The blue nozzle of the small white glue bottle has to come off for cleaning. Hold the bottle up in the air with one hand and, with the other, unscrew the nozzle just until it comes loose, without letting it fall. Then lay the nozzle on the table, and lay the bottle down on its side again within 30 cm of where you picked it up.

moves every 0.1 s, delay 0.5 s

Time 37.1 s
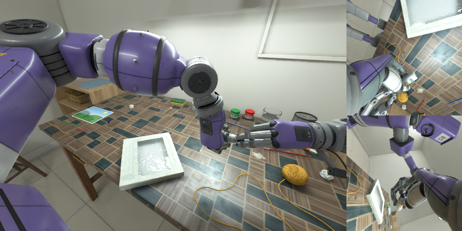C530 R549562321431551552428448455008t515534624i524557626m506558624r490543556e601526243 L540566330574551544525419553017t515470625i524438625m507439625r490457556e441509318

R499502498508506505500 L495496513525519515500
R502501495514510509500e527495475 L496489519541530525500
R501502496515511509500 L498486520544531527500
R500503498515511509500 L501483519545531528500e538464500
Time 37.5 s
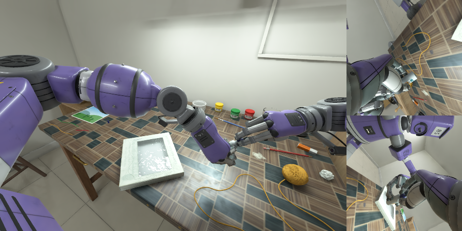C530 R549562322433568528428448455009t515534624i524557626m506559625r490543556e590524253 L541572322573551546468466588017t515470625i524438625m507439625r490457556e428522317

R500503498513509508500 L503482515539527525500
R500500500502501502500 L501494504508506505500
R498499502490493494500 L498509492476482485500
R496499505485489490500 L497515486461472476500
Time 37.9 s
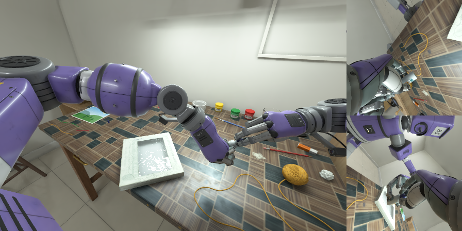C530 R549562322431563536428448455009t515534624i524557626m506558625r490543556e594523250 L540571325574551544486447584017t516470625i524438625m507439625r490457556e431520318

R499498504485489490500 L502513482459471474500
R500498503485489491500 L507509479459470474500
R498499503487491492500 L507505482465475477500
R498500501497498498500 L500500498495496496500
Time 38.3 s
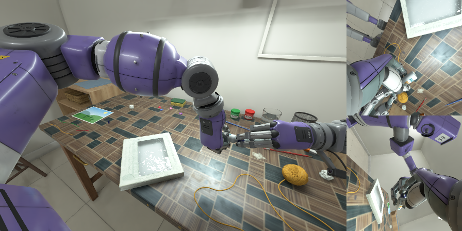C530 R549562322431550552428448455008t515534624i524557626m506558625r490543556e600525243 L540566330574552544526419552017t516470625i524438625m507439625r490457556e441510318

R500501498508506505500 L495495513526519516500
R502502496513510508500 L497490518540530525500
R500502497514510509500 L498487520543531527500
R499502498515510509500 L500483519544531527500
